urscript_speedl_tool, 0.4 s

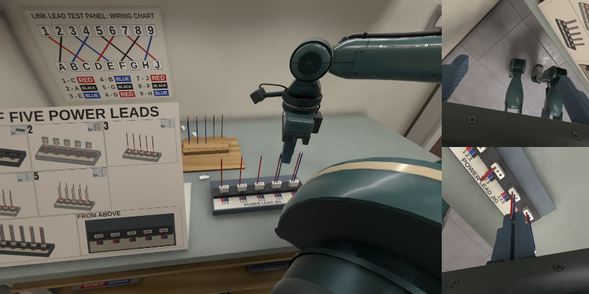R 152 271 345, 0 100 0, 25 0 97, 1. L -463 135 71, 0 100 0, 73 0 68, 110. Base. Head -43 35. Camera 404, 0 58 82, 100 0 0

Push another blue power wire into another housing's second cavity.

speedl(in_tool([0.000, 0.000, 0.000, 0.00, 0.00, 0.00]), a=5) # right
rq_move(226) # right
speedl(in_tool([0.000, 0.000, 0.000, 0.00, 0.00, 0.00]), a=5) # left
rq_move(0) # left
set_base([0.000, 0.000, 0.000])
set_head([0.00, 0.00])
